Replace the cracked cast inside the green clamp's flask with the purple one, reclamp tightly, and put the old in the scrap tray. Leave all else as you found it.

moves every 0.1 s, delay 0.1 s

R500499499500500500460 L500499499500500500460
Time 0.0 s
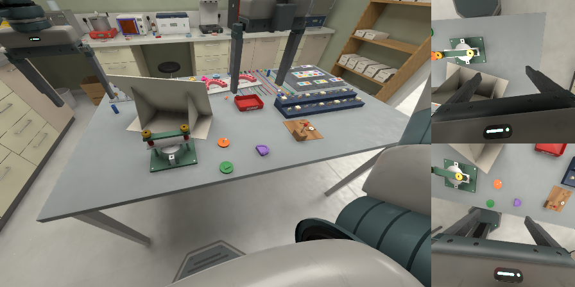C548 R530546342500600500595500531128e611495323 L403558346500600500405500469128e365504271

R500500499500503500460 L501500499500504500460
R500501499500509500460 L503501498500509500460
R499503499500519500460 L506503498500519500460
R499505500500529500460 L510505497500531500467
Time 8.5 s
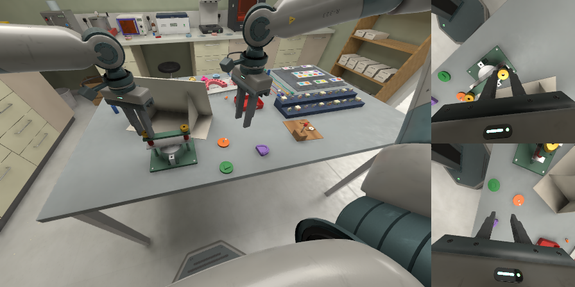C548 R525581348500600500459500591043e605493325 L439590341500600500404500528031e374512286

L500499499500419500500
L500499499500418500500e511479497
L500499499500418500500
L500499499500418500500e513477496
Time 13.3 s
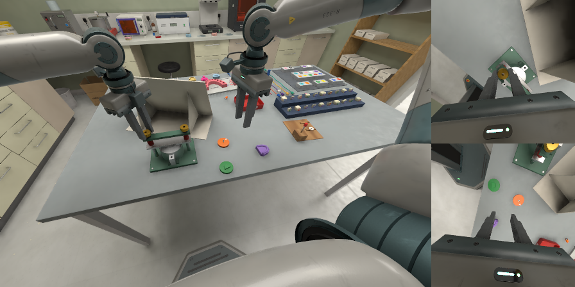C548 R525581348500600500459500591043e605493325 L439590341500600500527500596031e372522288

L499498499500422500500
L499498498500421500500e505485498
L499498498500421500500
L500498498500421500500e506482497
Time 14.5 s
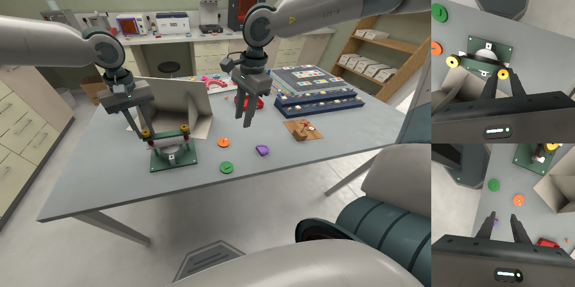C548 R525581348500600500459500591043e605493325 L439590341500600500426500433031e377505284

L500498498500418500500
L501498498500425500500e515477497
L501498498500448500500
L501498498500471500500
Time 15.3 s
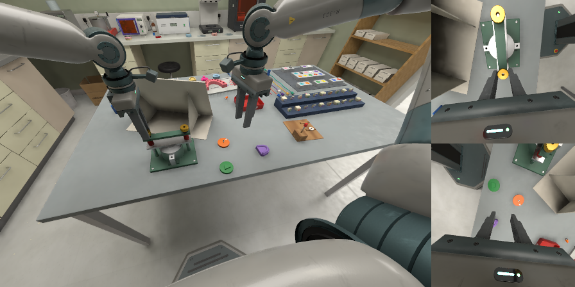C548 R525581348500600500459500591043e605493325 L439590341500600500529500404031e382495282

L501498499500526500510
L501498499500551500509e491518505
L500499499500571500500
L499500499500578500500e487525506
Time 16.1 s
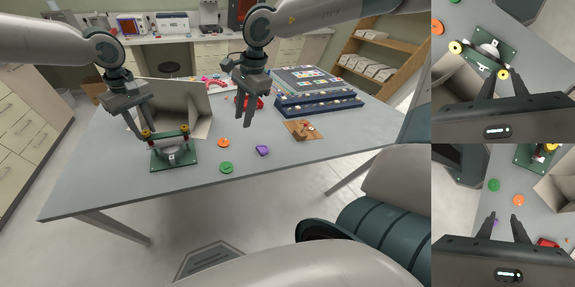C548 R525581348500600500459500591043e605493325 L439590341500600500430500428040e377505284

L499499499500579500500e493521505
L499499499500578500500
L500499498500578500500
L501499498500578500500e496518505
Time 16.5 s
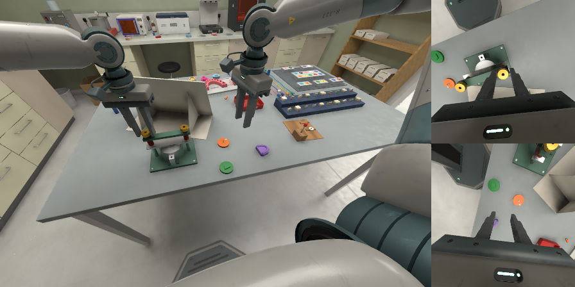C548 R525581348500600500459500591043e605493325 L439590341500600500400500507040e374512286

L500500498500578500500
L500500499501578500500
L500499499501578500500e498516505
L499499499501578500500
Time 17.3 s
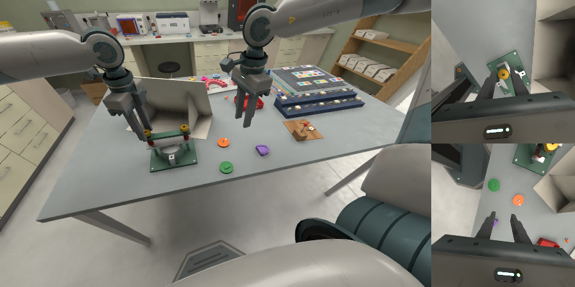C548 R525581348500600500459500591043e605493325 L439589341500600500520500598040e372522288

L500500499500579500500
L500499499500578500500e499513503
L500500499500578500500
L500499499500578500500e499513503
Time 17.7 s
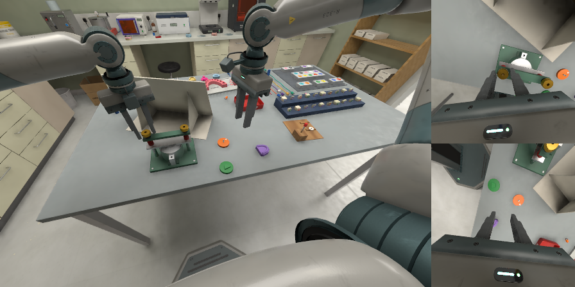C548 R525581348500600500459500591043e605493325 L439590341500600500587500549040e371526289

L500499498500568500500
L500499498500526500500
L499499499500481500483e500497499
L499499499500446500500
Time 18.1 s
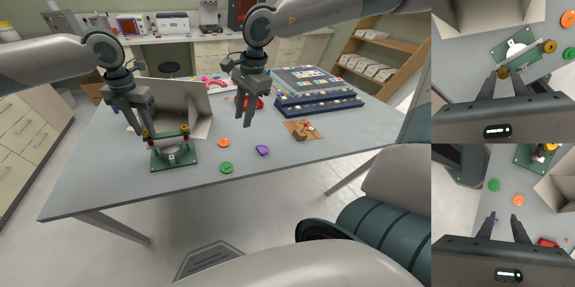C548 R525581348500600500459500591043e605493325 L439590341500600500598500480040e371530290

L499499499501430500500
L500499499501424500500e500489497
R500499499 L500499499501423500500
L500499499500422500500e502485497
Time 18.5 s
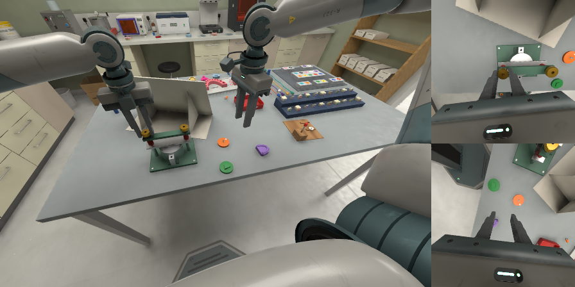C548 R525581348500600500459500591043e605493325 L439589341500600500590500543030e371527289

L500499499500422500490
L500499499500421500500
L500499499500422500500e503485497
L500499499500422500500
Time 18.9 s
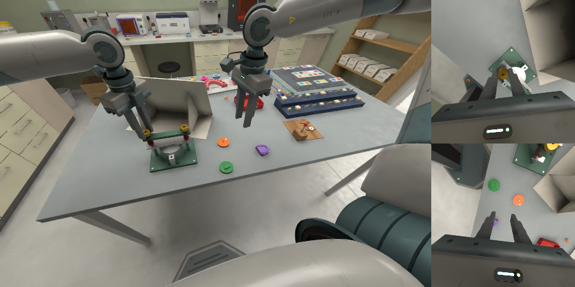C548 R525581348500600500459500591043e605493325 L439589341500600500527500596030e372522288

L500499499500422500500
L500499498500421500500e504484497
L500499498500421500500
L500499498500422500500
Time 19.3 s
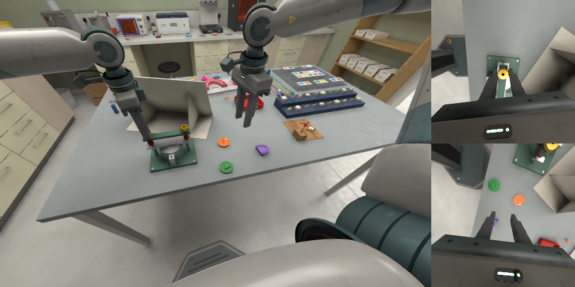C548 R525581348500600500459500591043e605493325 L439589341500600500445500584030e373517287

L500499498500422500500e506483497
L500499498500422500500
L500499498500422500500
L500499498500421500500e508481497
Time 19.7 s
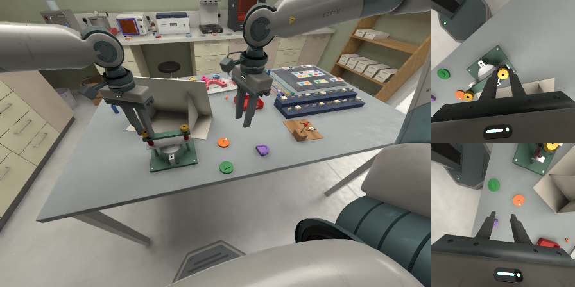C548 R525581348500600500459500591043e605493325 L439589341500600500401500514030e374512286

L500499498500420500500
L500499498500419500500
L500499498500418500500e512478497
L500499498500418500500
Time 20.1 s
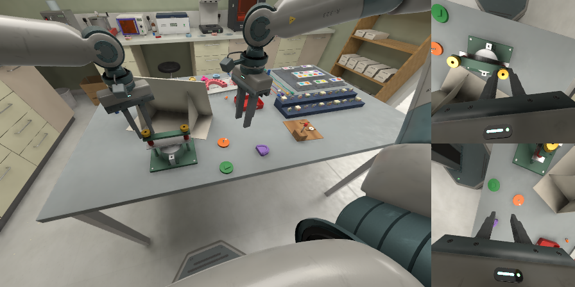C548 R525581348500600500459500591043e605493325 L439589341500600500425500433030e376506285

L500499498500418500500e515475496
L500499498500426500500
L500499498500448500500
L500499498500471500500
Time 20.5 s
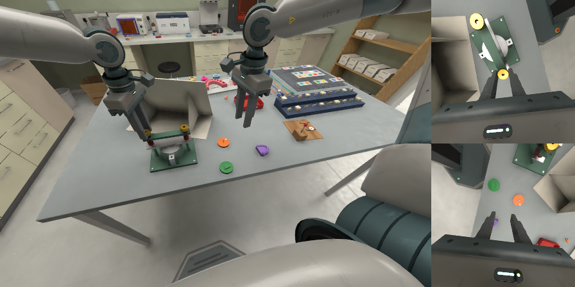C548 R525581348500600500459500591043e605493325 L439589341500600500504500400030e380498283

hold
hold
hold
hold
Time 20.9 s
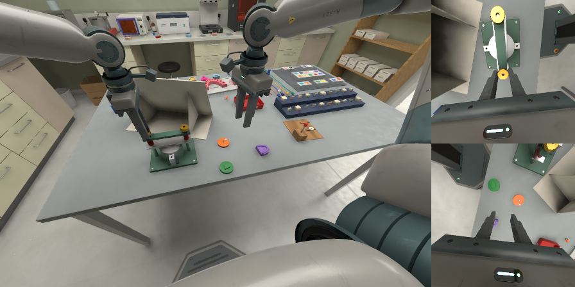C548 R525581348500600500459500591043e605493325 L439589341500600500529500404030e382496282

L500499499500525500510
L500499499500550500500e492517506
L500499499500570500500
L500499499500578500500
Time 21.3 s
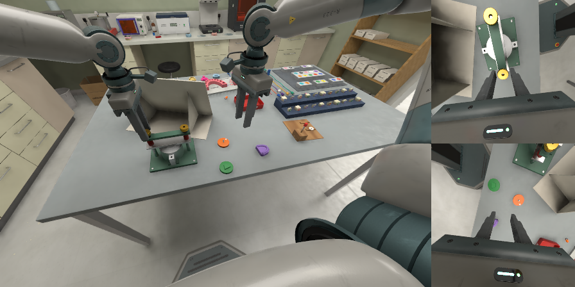C548 R525581348500600500459500591043e605493325 L439589341500600500509500400040e380498283

L499500499500581500500e489525507
L499499499500582500500
L500499499500581500500
L500499498500579500500e493522506
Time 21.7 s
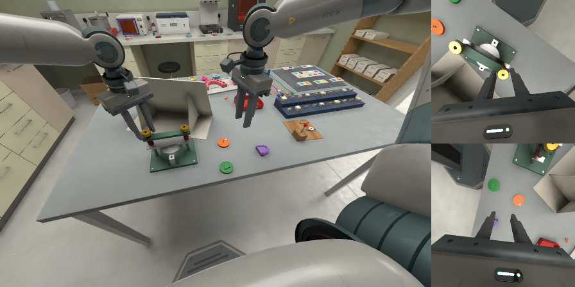C548 R525581348500600500459500591043e605493325 L439589341500600500430500428040e377505284

L500499499500578500500
L499499499500578500500e495519505
L499500499500578501500
L500499499500579500500e496518505
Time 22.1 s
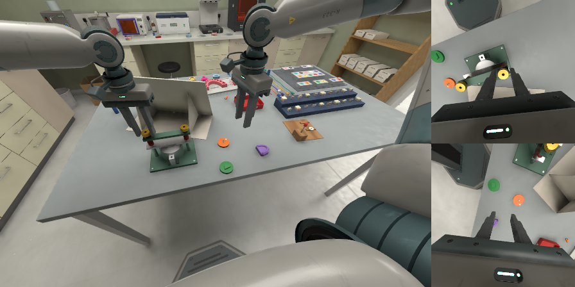C548 R525581348500600500459500591043e605493325 L439589341500600500400500506040e374512286

L500500499500579500500
L500499499500578500500
L500500498500578500500e496517504
L499499499501578500500
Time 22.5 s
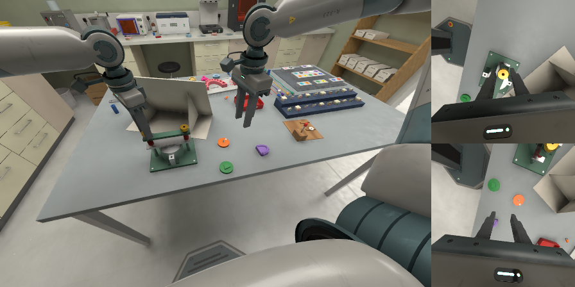C548 R525581348500600500459500591043e605493325 L439589341500600500440500580040e373517287

L500499499501578500500
L500499498500578500500e498515504
L500499499500578500500
L500499499500578500500e500512504
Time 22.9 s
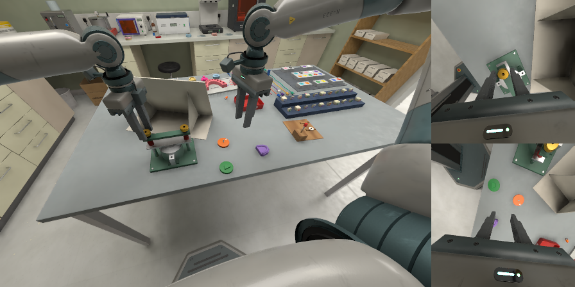C548 R525581348500600500459500591043e605493325 L439589341500600500520500598040e372523288

L500500499500578500500
L500499499501578500500
L500500499500578500500e499513503
L499499499500578500500
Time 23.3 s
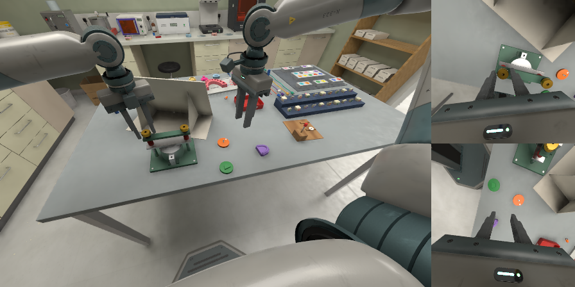C548 R525581348500600500459500591043e605493325 L439589341500600500587500549040e371527289

L499499498500568500500
L500499498500527500500
L500499498500481500482e500496499
L500499499500446500500
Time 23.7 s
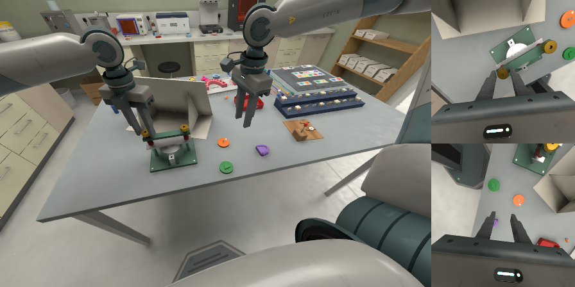C548 R525581348500600500459500591043e605493325 L439589341500600500598500480040e371530290

L500499499500430500500
L500499499500424500500e501490498
L500499499500423500500
L500499499500422500500e502485497
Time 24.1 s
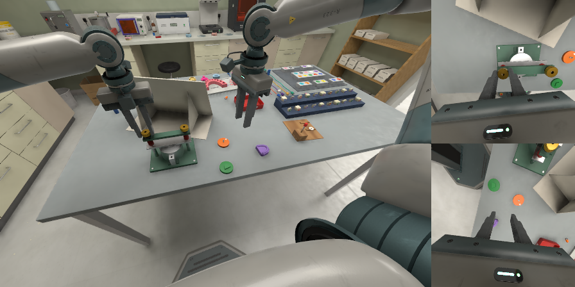C548 R525581348500600500459500591043e605493325 L439589341500600500590500543031e371527289

L500499499500422500500
L500499499500422500500
L499499499500422500500e503487498
L499499499500421500500
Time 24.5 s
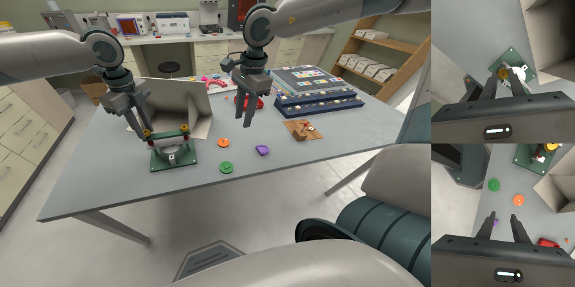C548 R525581348500600500459500591043e605493325 L439589341500600500527500596031e372522288

L499499499500421500500e505484498
L499499498500421500500
L500499498500422500500
L500499498500422500500e506484498
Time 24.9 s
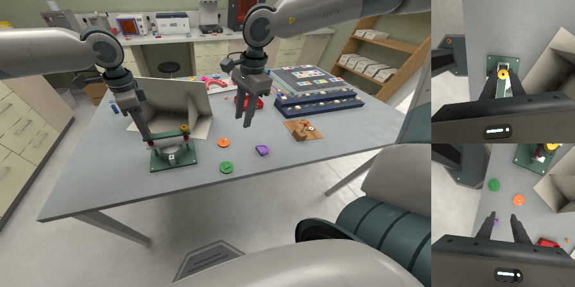C548 R525581348500600500459500591043e605493325 L439589341500600500445500584031e372518287

L500499498500422500500
L500499498500422500500e507481497
L500499498500422500500
L500499498500421500500
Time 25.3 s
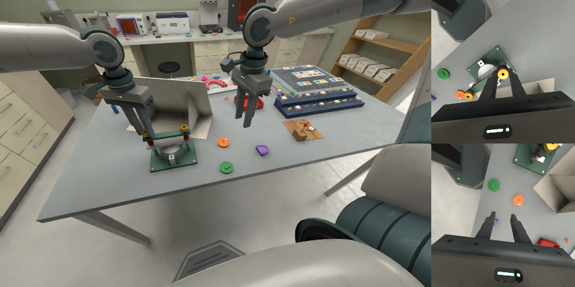C548 R525581348500600500459500591043e605493325 L439589341500600500401500514031e374512286

L500499498500420500500e509481497
L500499498500419500500
L500499498500419500500e512477496
L500499498500418500500
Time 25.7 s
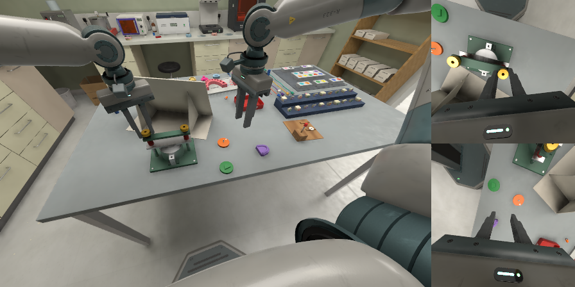C548 R525581348500600500459500591043e605493325 L439589341500600500425500433031e377506285

L500499498500418500500e514476496
L500499498500425500500
L500499498500447499500
hold
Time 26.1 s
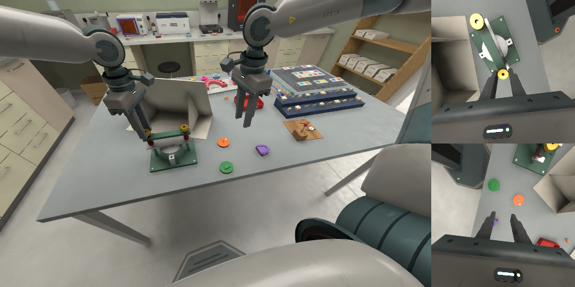C548 R525581348500600500459500591043e605493325 L439589341500600500504500400031e380498283

hold
hold
L501499499500499500500
hold
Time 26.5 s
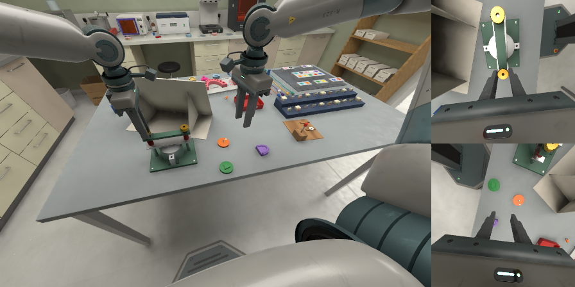C548 R525581348500600500459500591043e605493325 L439589341500600500528500404031e381496282

hold
L501499499500525500510
L501499499500550500509e492516505
L500499498500570500500
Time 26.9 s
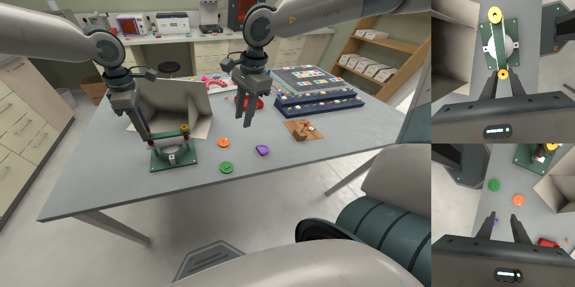C548 R525581348500600500459500591043e605493325 L439589341500600500518500402031e381497283

L500499498500578500500
L500499498500581500500e488525506
L500499499500582500500
L500499499500581500500e492522506
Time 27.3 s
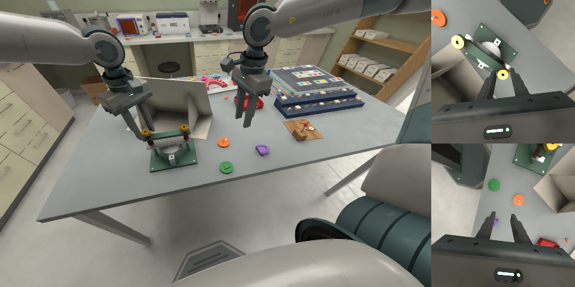C548 R525581348500600500459500591043e605493325 L439589341500600500439500421040e377504284

L499499499500580500500
L499499499500579500500
L500499499500578500500e495520506
L500500499500578500500
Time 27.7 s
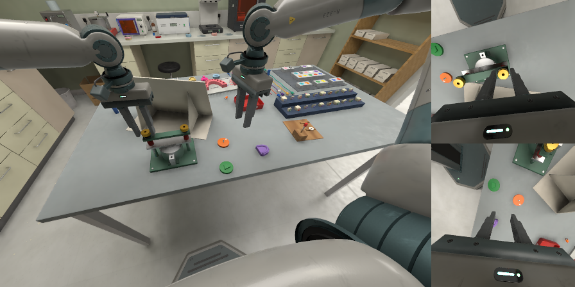C548 R525581348500600500459500591043e605493325 L439589341500600500400500496040e374510285

L500499499500578500500e497516505
L500499499500578500500
L500499499500578500500
L500500499500578500500e497518505
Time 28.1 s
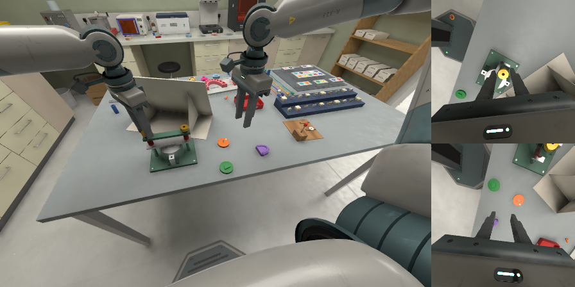C548 R525581348500600500459500591043e605493325 L439589341500600500431500573040e373516287

L499500499501578500500
L499499499501579500500
L499499498500579500500e499516505
L500499499500578501500
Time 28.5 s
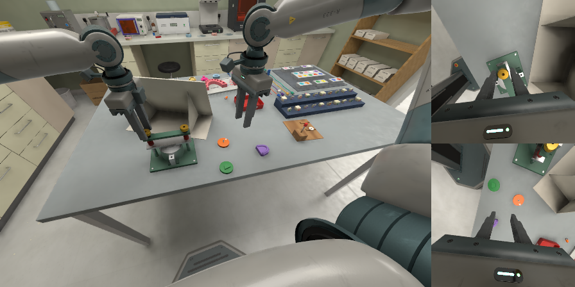C548 R525581348500600500459500591043e605493325 L439589341501600500510500600040e372522288

L500499499500578500500e500512504
L500500499501578500500
L500499499501578500500
L500500498500578500500e499513503
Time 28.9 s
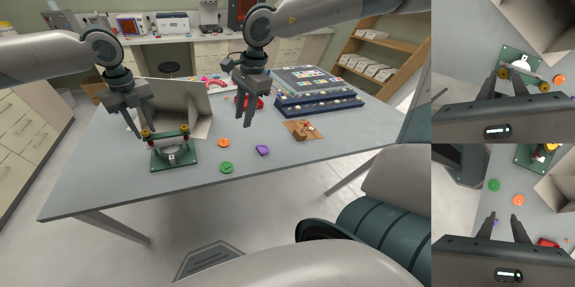C548 R525581348500600500459500591043e605493325 L439589341500600500581500558040e371525289

L500499498500578500500
L500499499500568500500e501504502
L500499499500527500500e501490498
L499499499500481500483
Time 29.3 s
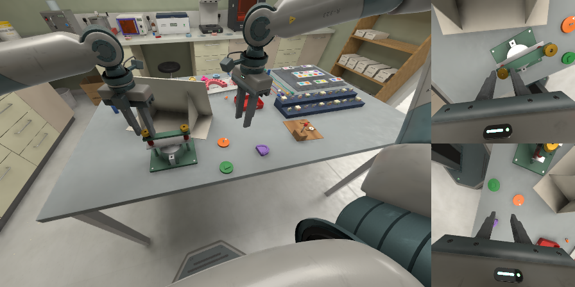C548 R525581348500600500459500591043e605493325 L439589341500600500598500483040e371529290

L500499499500446500500e502481496
L500499498500430500500
L500499498500424500500
L500499498500423500500e503485497
